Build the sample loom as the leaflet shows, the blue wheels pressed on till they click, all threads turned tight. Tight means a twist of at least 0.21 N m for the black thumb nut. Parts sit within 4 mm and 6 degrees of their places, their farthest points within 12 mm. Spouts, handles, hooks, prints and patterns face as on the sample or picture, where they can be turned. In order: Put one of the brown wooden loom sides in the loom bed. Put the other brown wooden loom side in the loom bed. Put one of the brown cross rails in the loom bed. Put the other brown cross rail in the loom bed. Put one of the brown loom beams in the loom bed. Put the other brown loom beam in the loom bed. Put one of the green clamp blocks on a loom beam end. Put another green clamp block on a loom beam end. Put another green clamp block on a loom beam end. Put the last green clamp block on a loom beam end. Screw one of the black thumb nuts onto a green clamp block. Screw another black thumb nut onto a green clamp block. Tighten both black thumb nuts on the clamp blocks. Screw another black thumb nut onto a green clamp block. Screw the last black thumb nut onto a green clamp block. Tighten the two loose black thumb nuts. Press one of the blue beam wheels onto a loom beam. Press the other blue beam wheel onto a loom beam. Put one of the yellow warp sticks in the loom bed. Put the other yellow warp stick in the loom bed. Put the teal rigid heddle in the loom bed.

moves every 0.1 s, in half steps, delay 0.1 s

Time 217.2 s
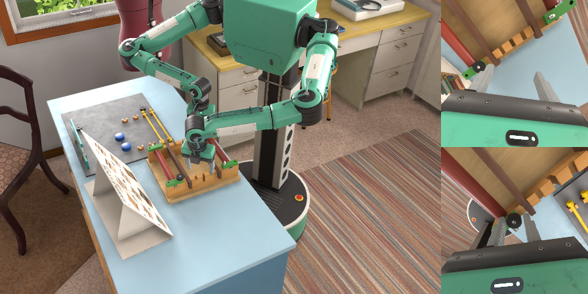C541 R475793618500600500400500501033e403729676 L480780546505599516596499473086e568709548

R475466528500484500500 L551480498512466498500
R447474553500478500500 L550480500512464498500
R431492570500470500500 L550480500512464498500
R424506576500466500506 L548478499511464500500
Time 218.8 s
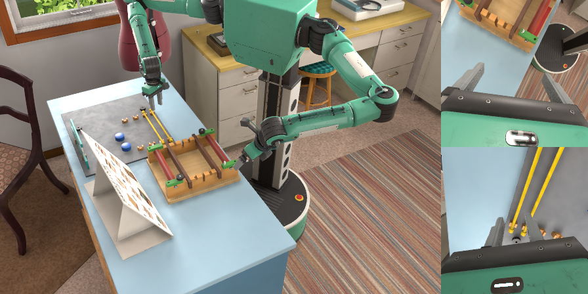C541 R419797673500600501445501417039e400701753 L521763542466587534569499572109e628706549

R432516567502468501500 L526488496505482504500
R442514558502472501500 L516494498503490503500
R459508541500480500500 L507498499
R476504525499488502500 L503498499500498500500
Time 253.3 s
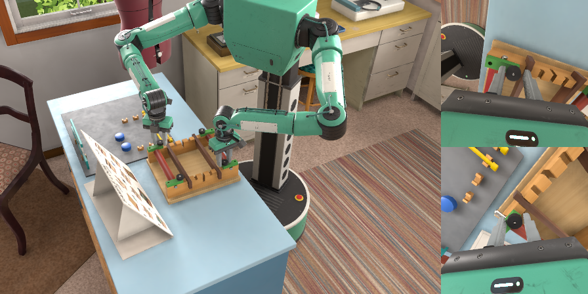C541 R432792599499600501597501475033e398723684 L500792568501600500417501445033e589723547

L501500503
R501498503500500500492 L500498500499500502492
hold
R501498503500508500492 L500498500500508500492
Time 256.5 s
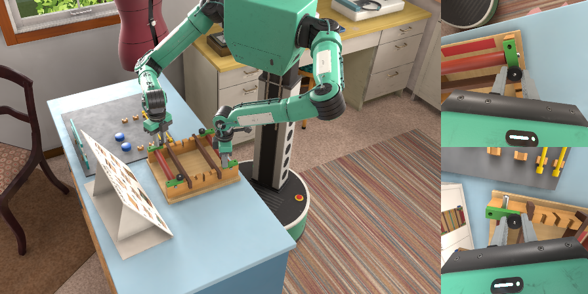C541 R432792599499600501573500568025e415756688 L500792568501600500502500400027e581700544

hold
hold
R501498503500500500510 L500498500499500502510
R501498503500500500508 L500498500499500502506
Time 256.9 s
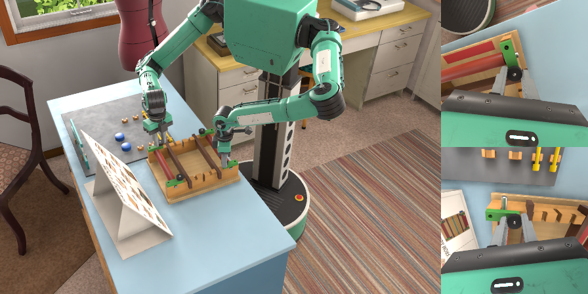C541 R432792599499600501576500565025e416757688 L500792568501600500497500400027e580699544

hold
L501500503
R502498501500474500500 L501500503500474500500
R502498501500432500500 L504498502500430500500
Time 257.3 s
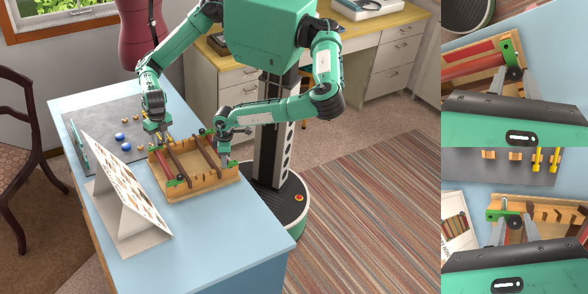C541 R432792599499600501575500566033e416757688 L500793568500600500499500400033e581700544

R502498501500402500500 L504498502500400500500e504510500
R501498503500390500500 L504498502500390500500
R501498503500390500500e475464498 L502498501500388500500
R502498501500390500500 L502498501500388500500
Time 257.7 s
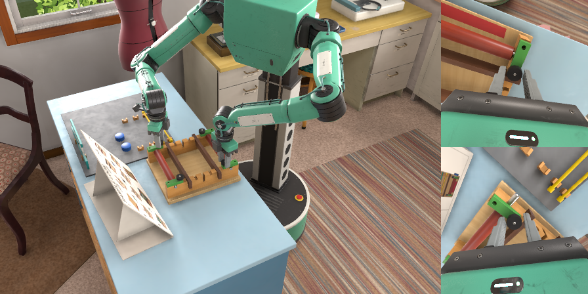C541 R432792599499600501512500599033e411752688 L500792568501600500566500425033e582702544

R502498501500390500500 L502498501500390500500
R502498501501390498500 L504500502500390500500e499514502
R500498500501390498500 L501498503500388500500
R502498501498390499500 L501498503500388500500
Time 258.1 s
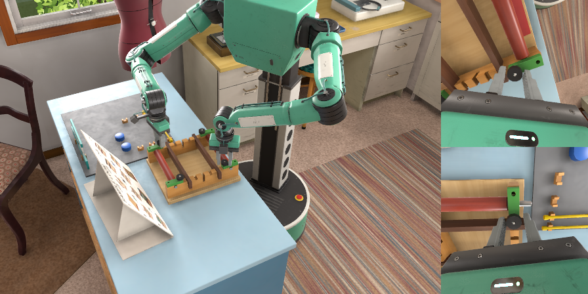C541 R432792599499600501436499576033e407745688 L500792568501600500600500498033e583705544

R504498502498390499500e485470494 L503498503500390500500e502514501
R501496503500390500500 L503498503500390500500
R499496502500390500500 L502498501498388499500
R502498501500390500500 L502500501498388499500e501518503
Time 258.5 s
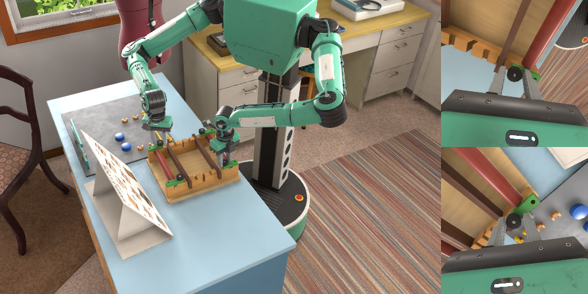C541 R432792599500600501400500505033e403739687 L500792568500600500569500573033e585708544

R504498500500390500500 L502498501500388500500
R504498502500390500500 L501498503500390500500
R502498501500390500500 L502498501500390500500e501516503
R502498501498390499500 L501500503500388500500
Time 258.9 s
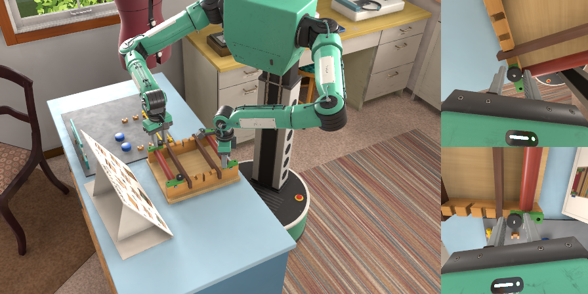C541 R432792599500600501429500430033e402734686 L500792568501600500493500600033e586712545

R501498503498390499500e492476492 L502498501500388500500
R501498503500390500500 L502498501500390500500
R501498503500390500500 L502498501499390502500e503516503
R504498502498390499500 L501500503500388500500
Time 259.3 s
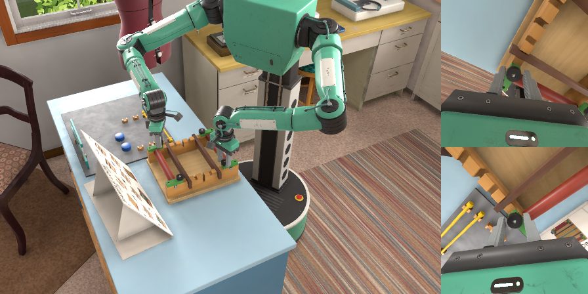C541 R432792599500600501503501400033e400729685 L500792568501600500422501562033e587716545

R504498502498390499500 L501498503500388500500
R502496501499390502500 L501498503500390500500e502522505
R501498503499390502500 L502498501500390500500
R502498501500390500500e495478491 L500498500500388500500
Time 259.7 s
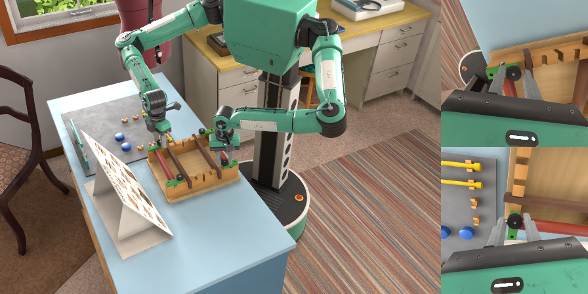C541 R432792599499600501575501434033e399726684 L500792568501600500401501484033e588720546

R502498501500416500500 L502500501500412500500
R502496501500458500500 L502498501498458499500
hold
L501498503499500502500
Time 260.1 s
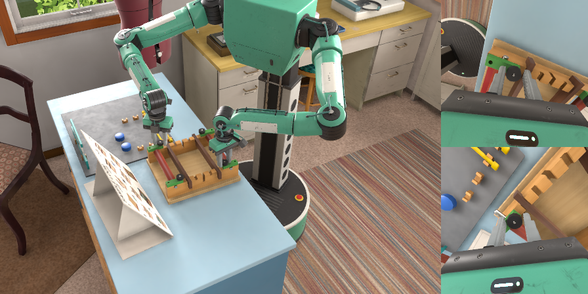C541 R432792599499600501598501478033e398722683 L500792568501600500421501438033e588724547

R501500503500502500492 L501500503499500502492
L502498501500500500500
R501498503500500500492 L500498500500500500492
hold
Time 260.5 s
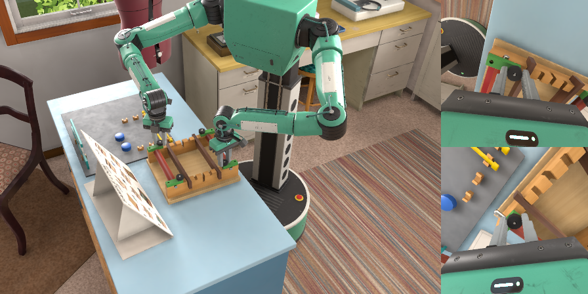C541 R432792599499600501597501477027e398722683 L500792568501600500421501438026e589724547

R501498503500500500492 L500498500500500500492
hold
R502498501500524500500 L500498500500526500500
R502498501500568500500 L500498500500568500500e493482495
R502498501500600500500 L500498500500598500500
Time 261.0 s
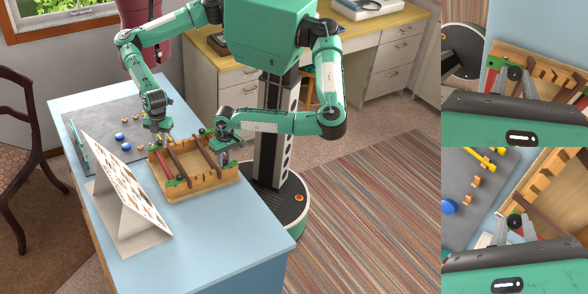C541 R432792599499600501593501464026e398723683 L500792568501600500413501450026e588724547

R502498501500608500500 L500498500500610500500e492476494
R500498500500610500500 L500498500500612500500
R500498500500610500500 L500498500500612500500
R499498502500610500500 L500498500500612500500e491480496
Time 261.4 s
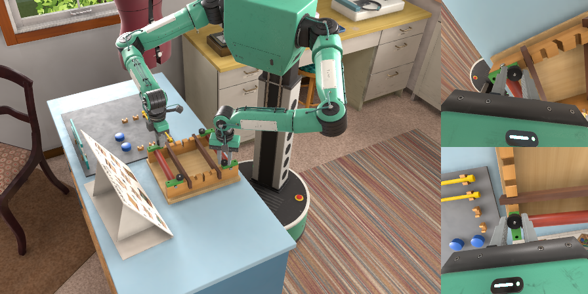C541 R433792599499600501539501408026e399727684 L500792568501600500404501527026e587719546

R499498502500610500500 L500498500500612500500
R499498502500610500500 L500498500500610500500e491476496
R499498502500610500500 L499498502500610500500
R499498502500610500500 L499498502500612500500
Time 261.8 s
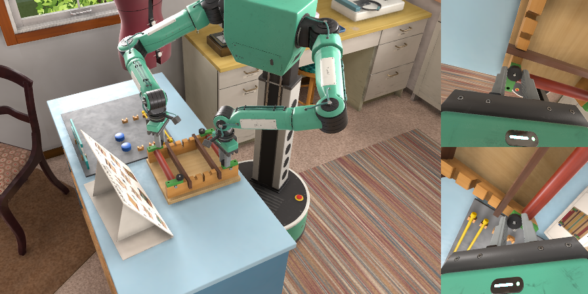C541 R433792599499600500459500409026e400731685 L501792568501600500454501589026e586714545

R498498504500610500500e507516499 L499498502500612500500e493482497
R498498504500610500500 L499498502500612500500
R498498504501610498500 L499498502502610501500
R498498504501610498500 L499498502502610501500e492486499
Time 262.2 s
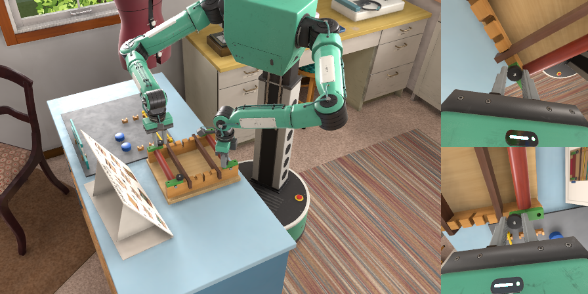C541 R432792599499600500405499468026e402735686 L501792568501600500534500594026e585710545

R498498504500608500500 L499498502500610500500
R500498504500608500500 L499498502500610500500e487482499
R500500504501610498500 L499498502500610500500
R500500504501610498500 L499498502500610500500
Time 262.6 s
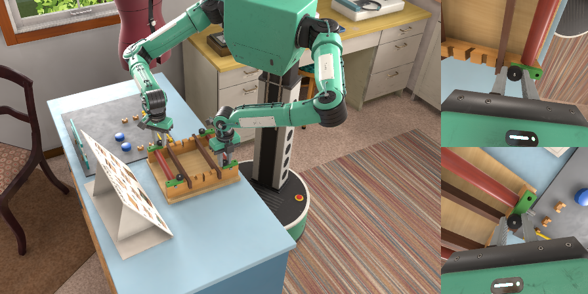C541 R432792599499600500411499546026e404741687 L500793568501600500592499539026e584707544

R500500504500610500500e513522499 L499498502500610500500e491488501
R500498504500610500500 L501498503500610500500
R500498504500610500500 L501498503500610500500
R500498504500610500500 L501498503500610500500e494486499
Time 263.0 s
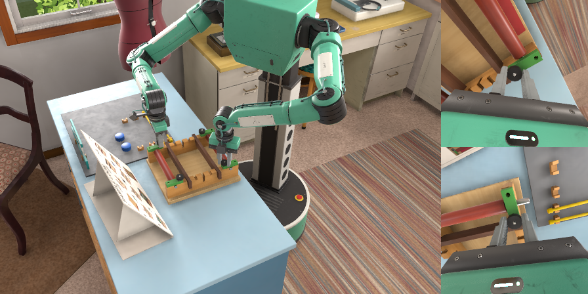C541 R432792599499600500474500597026e407746688 L500793568501600500592499460026e583704544

R502500505500610500500 L501498503500610500500
R503500503500610500500 L501498503500610500500
R503498503501608498500 L501498503500608500500e491490501
R501498503501584498500 L501498503500584500500
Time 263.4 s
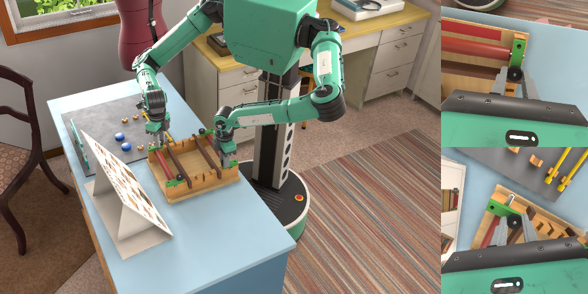C541 R432792599499600500553500585026e413753688 L500793568500600500533500406026e582701544

R501498503500542500500 L501498503500542500500
hold
hold
R501498503500500500510 L501498503500500500510
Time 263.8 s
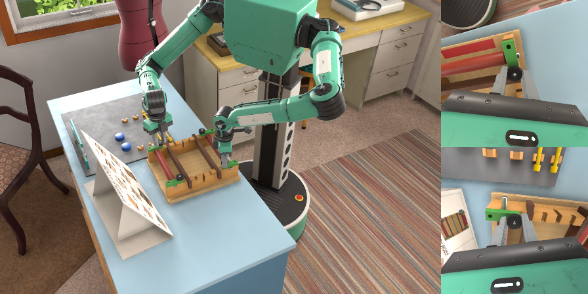C541 R432792599499600500575501566026e416757688 L500793568500600500505500400026e581700544

R501498503500500500507 L501498503500500500507
hold
R502498501500498500500
R502498501500490500500e494492493 L502500501500492500500
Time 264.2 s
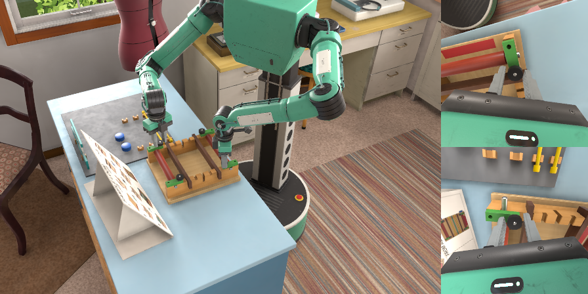C541 R432792599499600500575500566033e416757689 L500793568500600500505500400033e581700544

R502498501500454500500e483480495 L502500501500454500500
R502498501500414500500 L502498501500412500500
R502498501500394500500 L502498501500392500500e502510501
R502498501500390500500 L504498502500390500500
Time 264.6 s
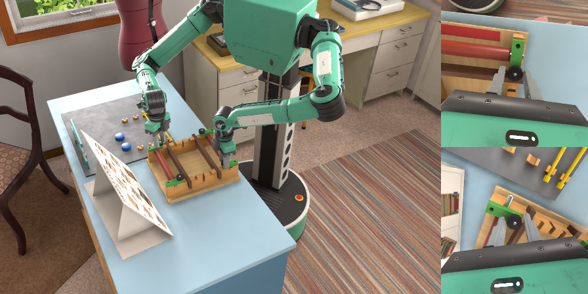C541 R432792599499600500540500592033e412754688 L500793568501600500547500412033e581702544

R501498503500390500500 L502498501500390500500
R501498503500392500500 L502498501500388500500e502512501
R502498501500392500500 L504498502500388500500
R502498501500390500500e482468492 L504498502500390500500
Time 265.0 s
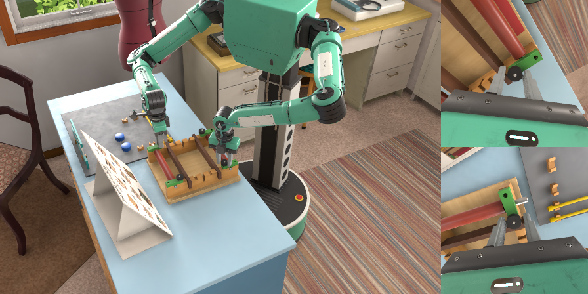C541 R432792599499600501461499592033e408747688 L500793568500600500597500475033e583704544

R502498501500390500500 L502500501500390500500
R502496501500390500500 L501498503498388499500e499514502
R502498501500390500500 L501498503498388499500
R502498501500390500500 L501498503500390500500
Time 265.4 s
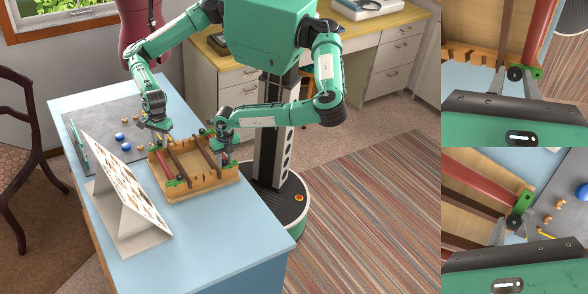C541 R432792599499600501406499533033e404741687 L500793568501600500584500555033e584707544

R501498503501392498500 L502500501500390500500e504514502
R502496501500392500500 L502498501500388500500
R502498501500390500500 L501498503500388500500
R504498502500390500500 L503498503500388500500
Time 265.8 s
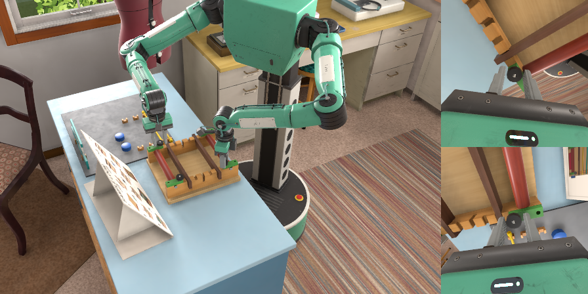C541 R432792599499600501411500454033e402736686 L500793568501600500516500599033e585710544

R502498501500390500500e491474492 L504498502500390500500e503516503
R502498501498390499500 L502498501500390500500
R502498501498390499500 L502500501500388500500
R503498503500392500500 L501500503500388500500e500520504
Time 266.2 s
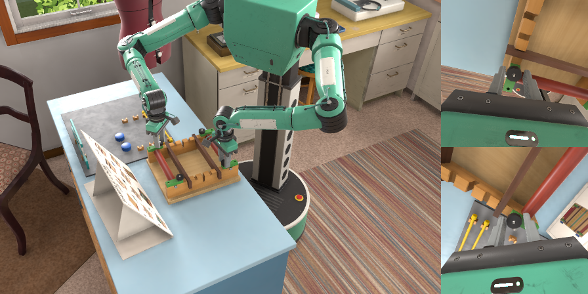C541 R432792599500600500473500404033e400730685 L500793568501600500438500579033e586714545

R504496502500392500500 L499498502500390500500
R502498501500390500500 L500498500500390500500
R501498503500390500500 L502498501500388500500e502520505
R501498503500390500500 L502498501498388499500
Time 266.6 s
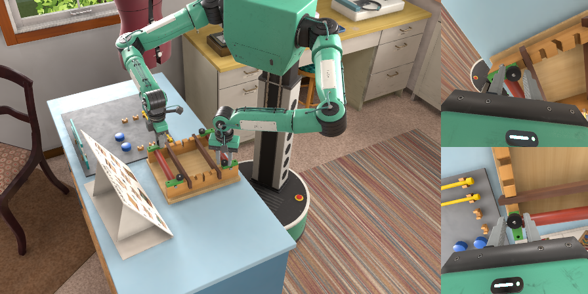C541 R432792599499600501552501414033e399727684 L500793568501600500400501507033e587719546

R502498501498390499500 L502498501498390499500
R502498501498398499500e495480491 L501498503499396502500e502520505
R501498503500436500500 L502498501499434502500
hold
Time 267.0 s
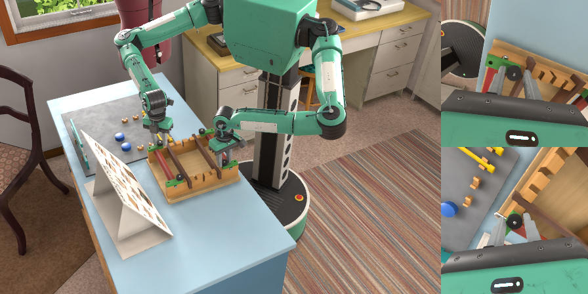C541 R432792599499600500596501473033e398723684 L500793568501600500423500436033e588723547

R504498502500496500500
R502498501500500500492 L501500503500500500492
hold
R501498503500500500492
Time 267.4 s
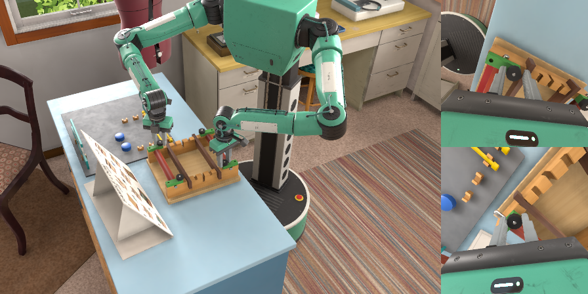C541 R432792599499600501597501478027e398722683 L500793568501600500426500433026e589723547

L500498500500500500492
R501498503500500500492
L500498500500500500492
R502498501500508500500 L500498500500508500500
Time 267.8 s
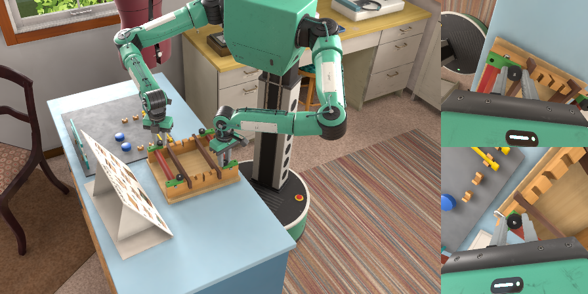C541 R432792599499600501598501478027e398722683 L500793568501600500426501433025e588723547

R502498501500546500500 L500498500500546500500
R502498501500586500500 L500498500500586500500
R502498501500606500500 L500498500500606500500e492476494
R502498501500610500500 L500498500500612500500
